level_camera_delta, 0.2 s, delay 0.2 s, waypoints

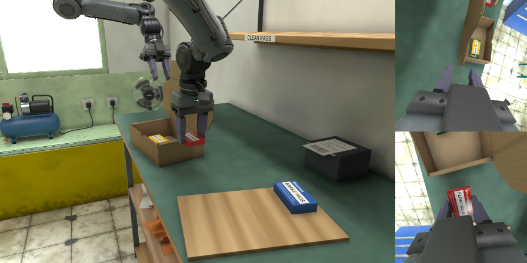R -21 273 753, -5 99 9, 88 0 47, 49. L -135 168 1128, 23 82 -53, -85 -9 -52, 41. Base. Camera 378, 0 32 95, 100 1 0

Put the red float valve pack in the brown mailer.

R454501581500504500498 L500500500500499500500 B500500500
